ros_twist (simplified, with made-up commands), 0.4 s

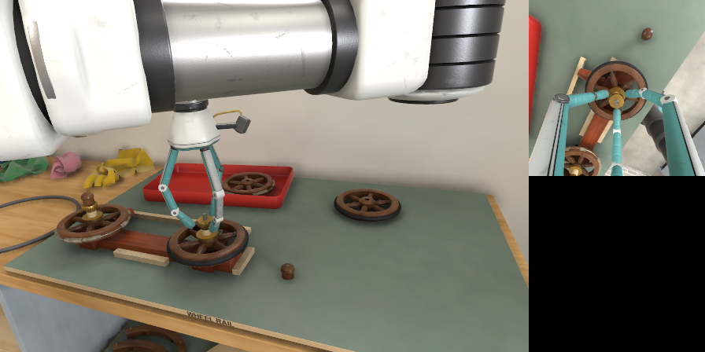R 410 -180 103, 0 0 -100, -100 4 0, 37, tips 0 -25 199, 21 12 199, -22 13 199. Base. Camera -73 -492 415, 86 34 -38, 35 -94 -6

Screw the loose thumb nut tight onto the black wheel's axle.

twist: {linear: {x: 0.001, y: -0.001, z: 0.000}, angular: {x: 0.00, y: 0.00, z: 2.17}}
gripper: {position: 0.037}
thumb: {thumb_x: 0.000, thumb_y: 0.000, thumb_z: 0.000}
index: {index_x: 0.000, index_y: 0.000, index_z: 0.000}
middle: {middle_x: 0.000, middle_y: 0.000, middle_z: 0.000}
cmd_vel: {linear: {x: 0.000, y: 0.000}, angular: {z: 0.000}}
